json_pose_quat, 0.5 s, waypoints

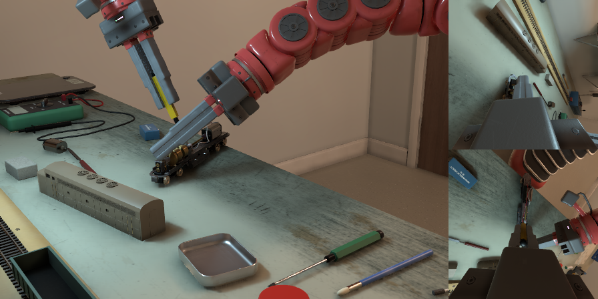R 598 -264 947, -21 38 -90, -43 79 44, 10. L 654 -185 899, 79 -22 -57, 43 -45 78, 0. Camera 991 447 1140, -54 -78 -32, -82 58 -3
{"right": {"position": [0.598, -0.264, 0.947], "rotation": [0.056, 0.239, -0.945, -0.218], "gripper": 0.010}, "left": {"position": [0.654, -0.185, 0.899], "rotation": [0.321, 0.782, 0.415, 0.335], "gripper": 0.000}}

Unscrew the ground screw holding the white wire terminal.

{"right": {"position": [0.597, -0.264, 0.942], "rotation": [0.056, 0.235, -0.945, -0.219], "gripper": 0.001}, "left": {"position": [0.654, -0.185, 0.898], "rotation": [0.320, 0.783, 0.416, 0.334]}}
